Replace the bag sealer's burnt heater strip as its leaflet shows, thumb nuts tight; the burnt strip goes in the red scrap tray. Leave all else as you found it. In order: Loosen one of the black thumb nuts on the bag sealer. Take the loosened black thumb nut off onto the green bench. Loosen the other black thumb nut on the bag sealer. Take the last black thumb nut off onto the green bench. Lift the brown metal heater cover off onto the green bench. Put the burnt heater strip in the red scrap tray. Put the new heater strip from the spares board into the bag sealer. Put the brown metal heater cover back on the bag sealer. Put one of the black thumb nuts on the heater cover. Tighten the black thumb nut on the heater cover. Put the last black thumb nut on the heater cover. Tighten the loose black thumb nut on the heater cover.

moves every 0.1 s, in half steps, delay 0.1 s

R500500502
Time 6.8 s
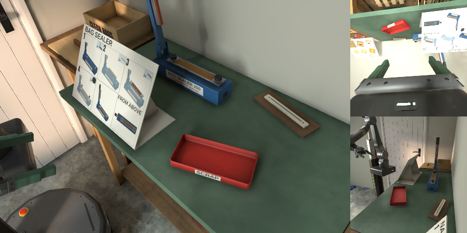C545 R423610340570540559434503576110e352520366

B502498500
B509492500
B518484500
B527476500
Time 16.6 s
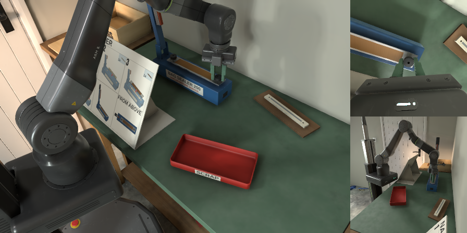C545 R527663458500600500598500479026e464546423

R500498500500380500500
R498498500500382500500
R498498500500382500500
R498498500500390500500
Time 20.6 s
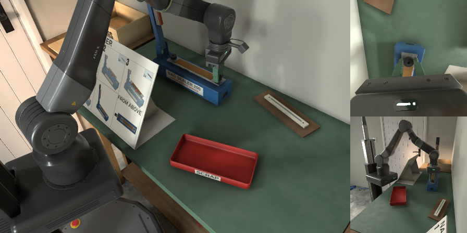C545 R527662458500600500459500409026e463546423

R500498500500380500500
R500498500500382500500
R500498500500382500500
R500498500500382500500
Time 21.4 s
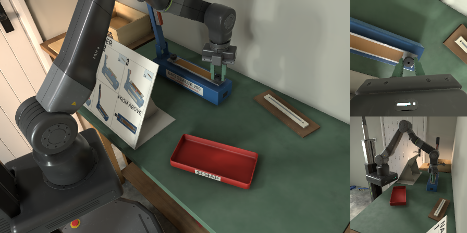C545 R527662458500600500598500479027e463546423

R498498500500380500500
R498498500500382500500
R498498500500382500500
R498498500500390500500
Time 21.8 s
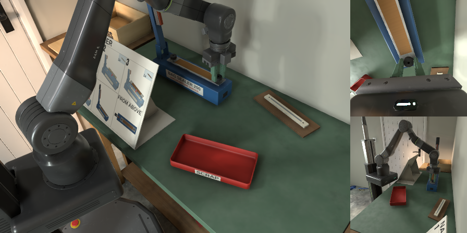C545 R527662458500600500578500563027e463546423

R498498500500428500500
R498498500500468500510
hold
hold
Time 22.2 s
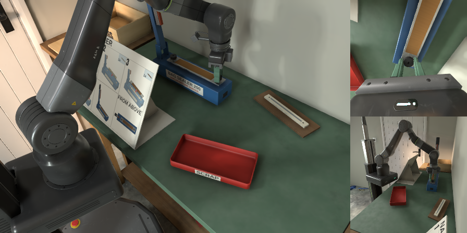C545 R527662458500600500533500594027e463546423

R498498500500500500500
R500500498
hold
hold
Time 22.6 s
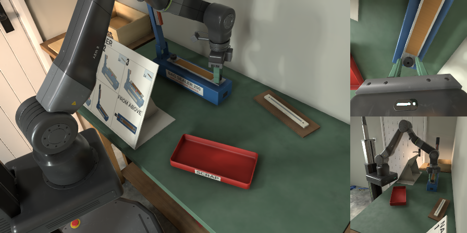C545 R527662459500600500532500595037e463546424

hold
hold
R498498498500550500500
R498498498500598500500
R498498498500616500500
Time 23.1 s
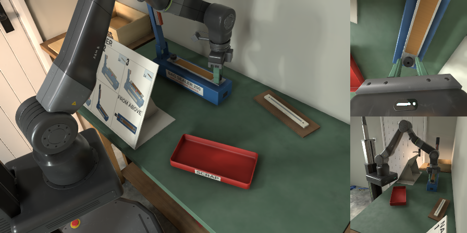C545 R527662458500600500545500589037e463546423

R500498498500618500500
R500498500500618500500
R498498500500618500500
R497498497500620500500
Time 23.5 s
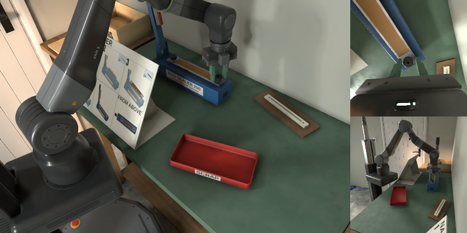C545 R527662458500600500598500522037e464546424

R498498498500620500500
R498500498500618500500
R498500500500618500500
R498498500500618500500
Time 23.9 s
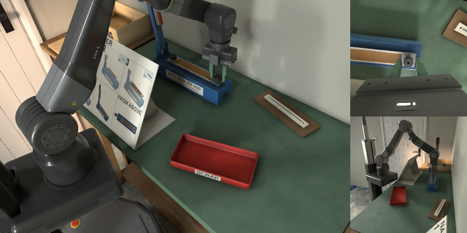C545 R527662458500600500578500438037e464546423

R498498498500618500500
R498498498500618498500
R500498498500618498500
R498498500500618500500
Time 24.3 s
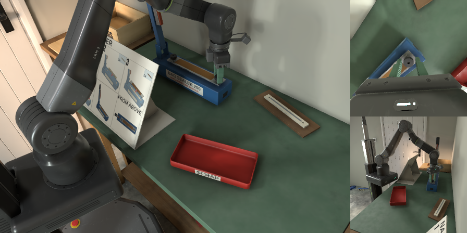C545 R527662458500600500501500400037e463546423

R498500498500618500500
R498498498500618500500
R498498498500618500500
R500498500500618498500
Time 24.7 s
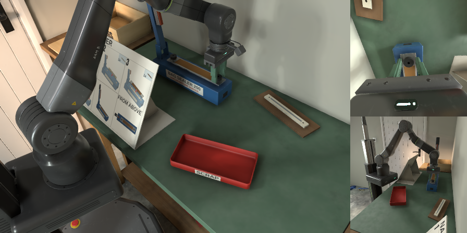C545 R527662458500600499423499436037e463546423

R500500500500612498500
R498498500500572500500
R498498498500530500484
hold
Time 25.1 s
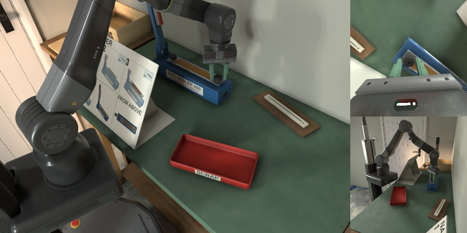C545 R527662459500600499400500506037e464546424

R498498498500494500500
R498498498502452500500
R498498500502408500500
R500498498500386500500
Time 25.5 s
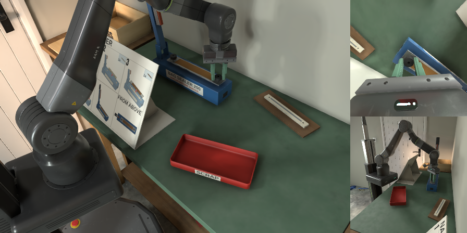C545 R527662458500600500400500495027e463546423

R500498498500382500500
R500498498500380500493
R500498498500380500504
R500498498500382500500
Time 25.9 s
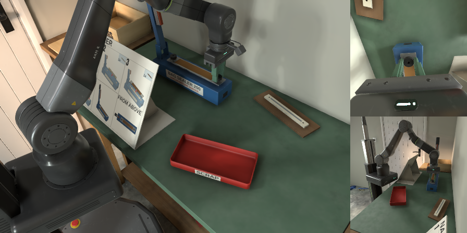C545 R527662458500600500440500420026e463546423

R500498498500382500500
R500498498500382500500
R500498498500382500500
R500498500500382500500
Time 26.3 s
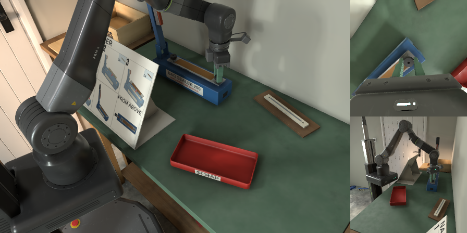C545 R527662458500600500524500403026e463546423

R500498500500382500500
R500498500500380500500
R500498500502380500500
R500498500502382500500
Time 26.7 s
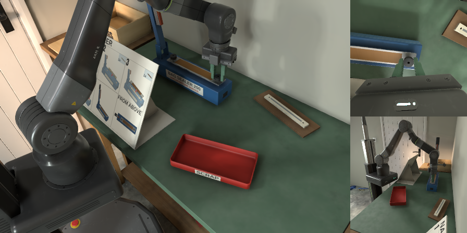C545 R527662458500600499591500458026e463546423

R500498500500382500500
R500498500500382500500
R500498500502382500500
R500498500502382500500
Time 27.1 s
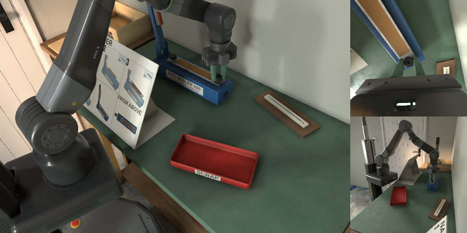C545 R527662458500600499590500544026e463546424

R500498500500388500500
R500498500500426500500
R500498500500470500510
R500498500500492500500
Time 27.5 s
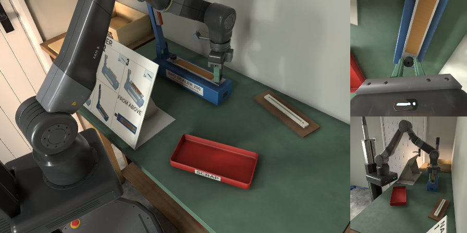C545 R527662458500600500536500593026e463546423

R500498500500506500500
R500498500500550500500
R500498500500594498500
R498500498500614500500
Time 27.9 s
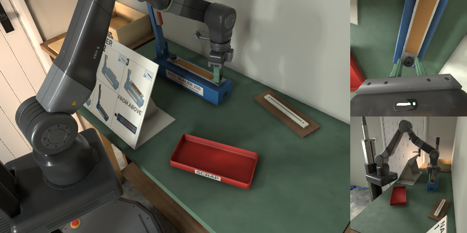C545 R527662459500600500546500589036e464546423

R497498497500618500500
R498498498500620500500
R498498498500620500500
R498500498500618500500
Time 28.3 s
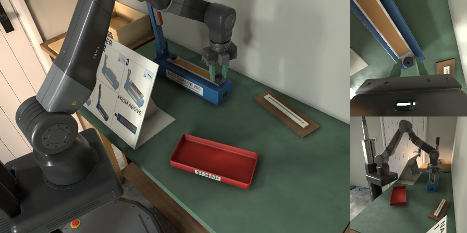C545 R527662458500600500598500522036e463546423

R498500500500618500500
R498498500500618500500
R498498498500618500500
R498498498500618500500
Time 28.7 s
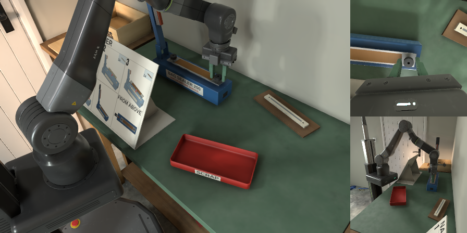C545 R527662459500600500578500438036e463546423

R500498498500618500500
R500498500500618500500
R498498500500618500500
R498498498500618500500
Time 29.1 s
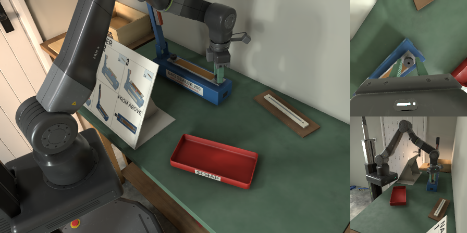C545 R527662458500600500501500400036e464546423

R498498498500618500500
R498500498500618500500
R498500500500620498500
R498498500500620498500
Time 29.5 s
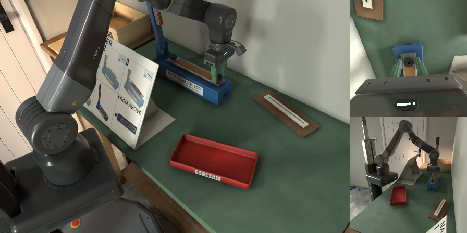C545 R527662458499600500423499436036e464546423

R498498500500610500500
R498498498500572500500
R500498498500530500484
R498498498500508500500
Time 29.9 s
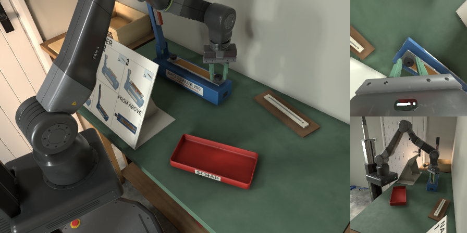C545 R527662458500600500400500506036e463546423

R498498498500502500500
hold
hold
R500498498500500500493
hold
R500498498500500500504
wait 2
R500498498500450500500
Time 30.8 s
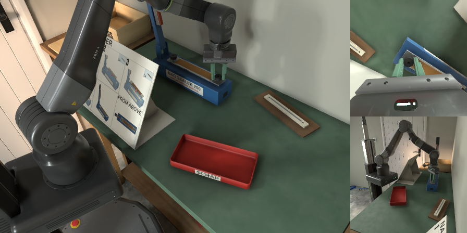C545 R527662458500600500401500510027e463546423

R498498500500400500500
R498498500500382500500
R500498500500382500500
R500498498502382500500
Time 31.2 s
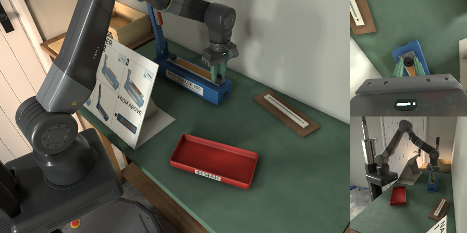C545 R527662458500600499417500444027e463546423

R500498498502382500500
R500498498500382500500
R500498500500382500500
R500498500500382500500
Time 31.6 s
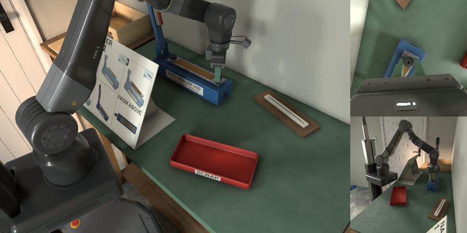C545 R527662458500600500491500400027e463546423

R500498500500380500500
R500498500500380500500
R500498500500382500500
R500498500502382500500
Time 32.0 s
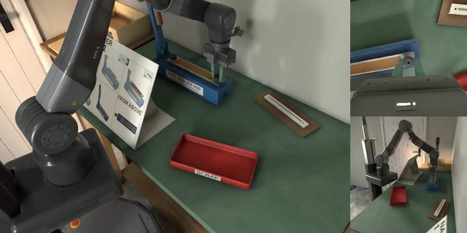C545 R527662458500600499572500431027e463546423

R500498500502382500500
R500498500500382500500
R500498500500382500500
R500498500502382500500
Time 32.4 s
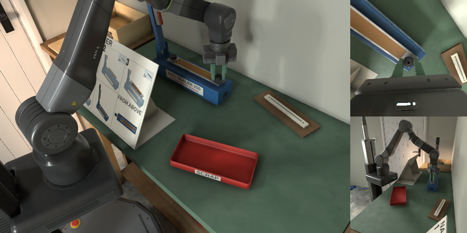C545 R527662458500600499599500512027e463546423

R500498500502382500500
R498498500500380500500
R498498500500388500500
R498498500500428500500
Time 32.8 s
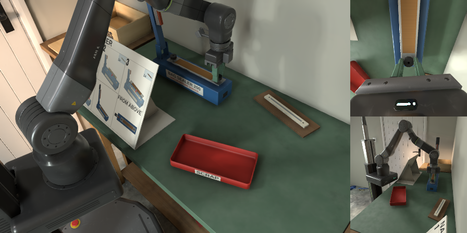C545 R527662458500600500553500585027e463546423

R498498500500470500510
R498498500500490500500
R498498500500506500500
R498498500500550500500
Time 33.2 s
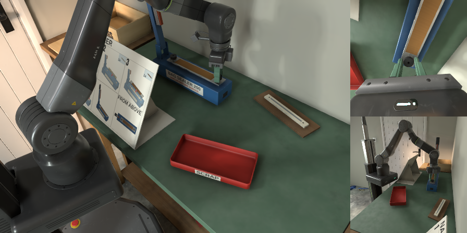C545 R527662458500600500533500595037e463546423

R500500498500594500500
R500500498500614500500
R498498498500618500500
R498498498500618500500
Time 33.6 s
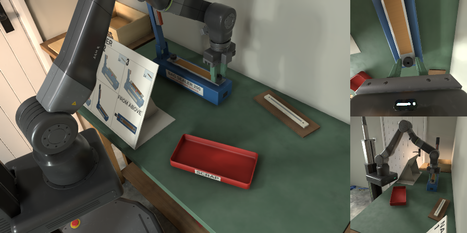C545 R527662459500600500585500552037e463546423

R498498498500618500500
R498500498500618500500
R498498500500618500500
R498498500500618500500
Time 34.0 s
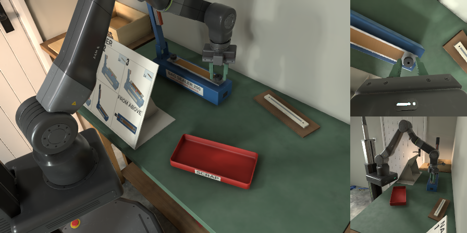C545 R527662458500600500594500467037e463546423

R498498500500618500500
R498498498500618500500
R498498498500618500500
R498498498500618500500
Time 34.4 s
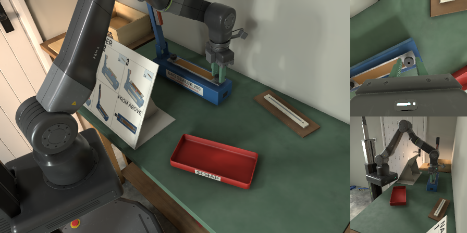C545 R527662459500600500534500406037e463546423

R498500498500620500500
R500500498500620500500
R500498500500618500500
R498498500500618500500
